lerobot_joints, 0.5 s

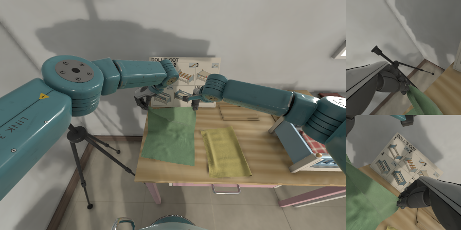R joints 77 29 -86 92 41 -68 72, 574 -103 965, 0 7 -100, 100 -2 0, 0, tips 18 46 125, 23 54 127, 5 46 124. L joints 95 -4 -120 47 84 -94 136, 578 122 966, 2 -1 -100, -10 -100 0, 0, tips 16 -49 124, 23 -55 127, 5 -44 123. Torso joints 366. Base. Head 0 49. Camera 127 0 1419, 66 0 -75, 0 -100 0
{"right_j1.pos": 77.2, "right_j2.pos": 29.2, "right_j3.pos": -85.5, "right_j4.pos": 91.5, "right_j5.pos": 41.0, "right_j6.pos": -68.1, "right_j7.pos": 72.3, "right_grip.pos": 0, "right_thumb_x.pos": 17.6, "right_thumb_y.pos": 46.4, "right_thumb_z.pos": 124.8, "right_index_x.pos": 23.0, "right_index_y.pos": 54.3, "right_index_z.pos": 126.8, "right_middle_x.pos": 5.3, "right_middle_y.pos": 46.1, "right_middle_z.pos": 124.4, "left_j1.pos": 94.9, "left_j2.pos": -4.0, "left_j3.pos": -119.8, "left_j4.pos": 46.9, "left_j5.pos": 83.8, "left_j6.pos": -93.8, "left_j7.pos": 135.9, "left_grip.pos": 0, "left_thumb_x.pos": 16.0, "left_thumb_y.pos": -48.5, "left_thumb_z.pos": 124.1, "left_index_x.pos": 22.6, "left_index_y.pos": -54.5, "left_index_z.pos": 126.7, "left_middle_x.pos": 5.1, "left_middle_y.pos": -43.7, "left_middle_z.pos": 122.8, "t1.pos": 365.8, "forward.pos": 0.0, "left.pos": 0.0, "turn_left.pos": 0.0, "pan.pos": 0.0, "tilt.pos": 48.6}

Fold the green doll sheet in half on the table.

{"right_j1.pos": 76.1, "right_j2.pos": 27.3, "right_j3.pos": -86.1, "right_j4.pos": 87.9, "right_j5.pos": 38.7, "right_j6.pos": -69.3, "right_j7.pos": 75.3, "right_grip.pos": 0, "right_thumb_x.pos": 18.6, "right_thumb_y.pos": 77.0, "right_thumb_z.pos": 109.8, "right_index_x.pos": 18.6, "right_index_y.pos": 31.4, "right_index_z.pos": 116.3, "right_middle_x.pos": 5.0, "right_middle_y.pos": 38.3, "right_middle_z.pos": 119.6, "left_j1.pos": 90.2, "left_j2.pos": -5.6, "left_j3.pos": -116.0, "left_j4.pos": 42.6, "left_j5.pos": 72.6, "left_j6.pos": -90.1, "left_j7.pos": 134.4, "left_grip.pos": 0, "left_thumb_x.pos": 20.1, "left_thumb_y.pos": -84.2, "left_thumb_z.pos": 103.9, "left_index_x.pos": 18.7, "left_index_y.pos": -27.4, "left_index_z.pos": 112.6, "left_middle_x.pos": 5.0, "left_middle_y.pos": -35.5, "left_middle_z.pos": 117.4, "t1.pos": 366.1, "forward.pos": 0.0, "left.pos": 0.0, "turn_left.pos": 0.0, "pan.pos": -0.1, "tilt.pos": 48.6}
